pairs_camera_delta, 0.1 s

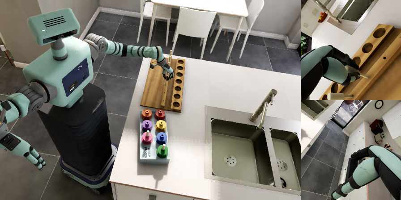R -366 174 672, -7 63 77, 89 39 -24, 81, tips 13 -10 103, 18 89 104, 3 90 105. L 111 -145 1487, -8 63 77, -95 -28 14, 5, tips 13 -28 104, 20 -45 106, 5 -48 105. Base. Camera 1160, 8 -63 -77

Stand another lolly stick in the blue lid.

R: position x=+0 y=+0 z=+0 | L: position x=+2 y=-15 z=-36 rotation rx=-0.1 ry=+0.4 rz=+0.5 grip=-5 thumb thumb_x=+1 thumb_y=-10 thumb_z=-3 index index_x=-2 index_y=+6 index_z=-2 middle middle_x=+0 middle_y=+6 middle_z=-3 | base forward=+0 left=+0 turn_left=+0.0
